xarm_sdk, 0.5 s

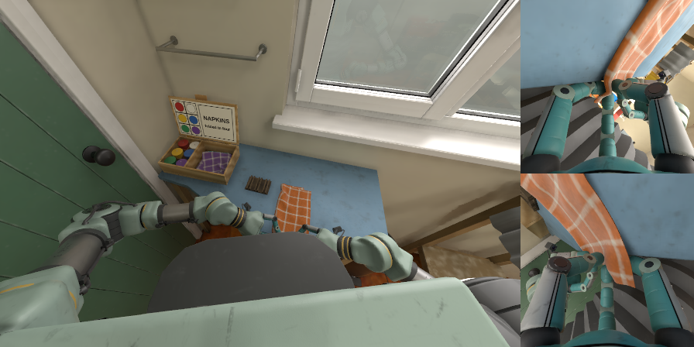R 269 -146 15, 36 69 -63, -91 12 -39, 7, tips 0 -14 144, 8 5 143, -9 5 143. L 294 -83 13, -21 -75 -63, 75 -54 39, 6, tips 0 14 143, 8 -5 142, -9 -4 142. Base. Head -6 52. Camera 98 -9 623, 62 -6 -79, -10 -100 0
right.set_servo_cartesian([268.8, -146.3, 14.6, -148.1, 42.5, -75.0])
right.set_gripper_position(41)
right.move_thumb(0.0, -13.6, 144.0)
right.move_index(8.4, 5.2, 142.9)
right.move_middle(-9.3, 5.3, 142.9)
left.set_servo_cartesian([293.9, -83.3, 13.5, 148.4, 42.4, 31.8])
left.set_gripper_position(35)
left.move_thumb(0.0, 13.5, 142.7)
left.move_index(7.8, -4.8, 141.6)
left.move_middle(-9.2, -4.3, 141.8)
base.move(0.0, 0.0, 0.0)
head.move(-5.7, 51.7)

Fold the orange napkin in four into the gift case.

right.set_servo_cartesian([266.2, -151.3, 14.1, -148.2, 42.5, -75.0])
right.set_gripper_position(0)
right.move_thumb(0.0, -9.6, 142.9)
right.move_index(3.7, 2.5, 141.2)
right.move_middle(-4.8, 2.6, 141.3)
left.set_servo_cartesian([295.0, -77.9, 13.3, 148.3, 42.3, 31.8])
left.set_gripper_position(23)
left.move_thumb(0.0, 13.6, 143.3)
left.move_index(7.5, -4.5, 142.2)
left.move_middle(-7.3, -4.6, 142.1)
base.move(0.0, 0.1, 0.0)
